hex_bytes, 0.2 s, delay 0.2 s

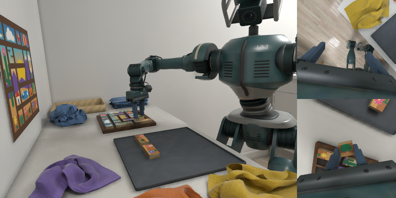R -60 259 1000, 0 100 0, -60 0 -80, 36. L 413 42 500, 0 100 0, -74 0 67, 110. Base. Camera 338, -1 18 98, 100 6 0

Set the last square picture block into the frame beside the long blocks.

7956D28037F07FC637B78800800800800800800000800800800
